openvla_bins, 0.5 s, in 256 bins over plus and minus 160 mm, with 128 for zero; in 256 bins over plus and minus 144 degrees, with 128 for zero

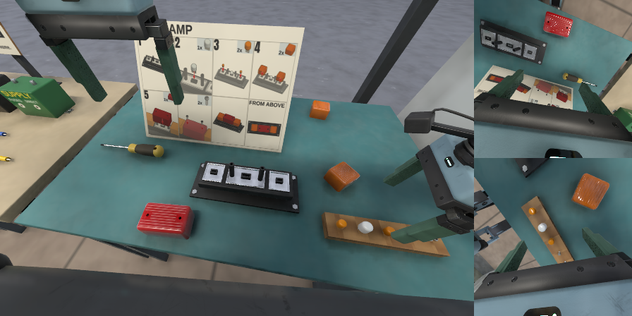R 286 83 301, -16 63 76, 44 -65 63, 110. L -147 -95 247, 0 62 79, -100 -5 4, 110. Base. Head 4 52. Camera 384, 0 -62 -79

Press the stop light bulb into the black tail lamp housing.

109 133 122 131 125 116 255 128 128 128 128 128 128 255 128 128 128 128 128
